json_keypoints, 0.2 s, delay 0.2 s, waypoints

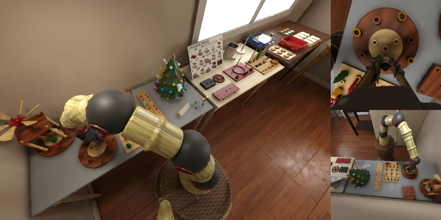R 451 471 814, 0 -1 -100, 77 64 -1, 30. Base. Camera 41 170 1589, 50 -21 -84, -38 -92 1
{"arm": {"points": [451.3, 472.6, 934.4, 431.9, 455.4, 814.6, 469.9, 487.2, 814.1]}, "base": [0.0, 0.0, 0.000]}

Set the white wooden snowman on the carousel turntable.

{"arm": {"points": [451.7, 472.0, 929.4, 443.7, 464.4, 809.5, 459.1, 477.2, 809.3]}, "base": [-0.1, -0.5, 0.001]}
